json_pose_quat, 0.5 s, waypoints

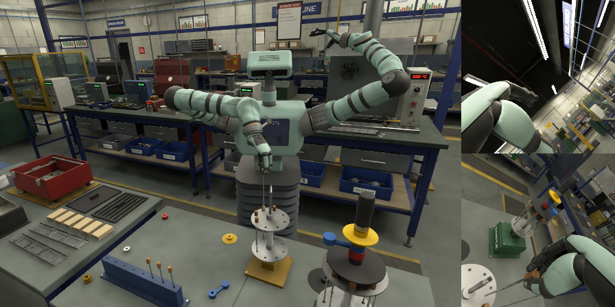R 463 9 438, -1 0 -100, 87 49 -1, 7, tips 12 30 104, 20 48 105, 5 50 105. L -152 208 791, -39 -78 -50, 25 43 -87, 81, tips 13 10 103, 18 -89 104, 3 -90 105. Base. Camera 1212 62 812, -90 -19 -39, -19 98 -4
{"right": {"position": [0.463, 0.009, 0.438], "rotation": [0.003, -0.503, -0.864, 0.002], "gripper": 0.007, "thumb": [0.012, 0.030, 0.104], "index": [0.020, 0.048, 0.105], "middle": [0.005, 0.050, 0.105]}, "left": {"position": [-0.152, 0.208, 0.791], "rotation": [0.106, -0.212, -0.840, 0.489], "gripper": 0.081, "thumb": [0.013, 0.010, 0.103], "index": [0.018, -0.089, 0.104], "middle": [0.003, -0.090, 0.105]}, "base": [0.000, 0.000, 0.000]}

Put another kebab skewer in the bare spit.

{"right": {"position": [0.487, 0.019, 0.400], "rotation": [-0.028, -0.503, -0.864, -0.013], "gripper": 0.000, "thumb": [0.013, 0.033, 0.103], "index": [0.020, 0.046, 0.105], "middle": [0.005, 0.049, 0.105]}, "left": {"position": [-0.152, 0.209, 0.791]}}
